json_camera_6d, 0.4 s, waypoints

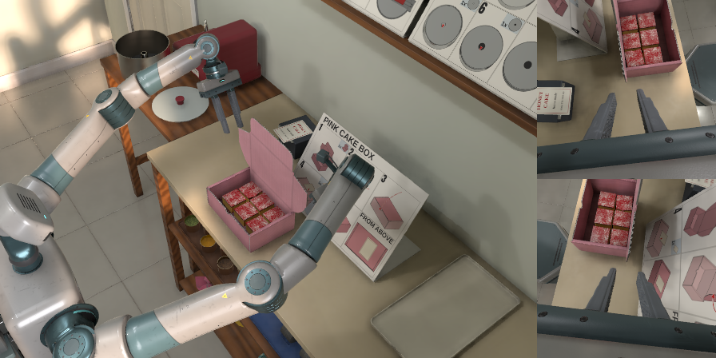R 130 76 1550, -28 35 89, 81 -41 41, 39. L -112 -165 1791, 27 89 35, -81 41 -41, 39. Base. Camera 2156, 0 -70 -71
{"right": {"position": [0.130, 0.076, 1.550], "rotation": [-0.513, -0.841, 0.171, 0.812, -0.411, 0.414], "gripper": 0.039}, "left": {"position": [-0.112, -0.165, 1.791], "rotation": [0.516, 0.176, -0.838, -0.813, 0.410, -0.414], "gripper": 0.039}, "base": [0.000, 0.000, 0.000]}

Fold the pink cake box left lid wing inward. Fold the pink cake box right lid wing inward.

{"right": {"position": [0.116, 0.071, 1.571], "rotation": [-0.506, -0.845, 0.174, 0.817, -0.406, 0.409], "gripper": 0.030}, "left": {"position": [-0.099, -0.144, 1.785], "rotation": [0.510, 0.187, -0.840, -0.818, 0.408, -0.406], "gripper": 0.030}, "base": [0.000, 0.000, 0.001]}
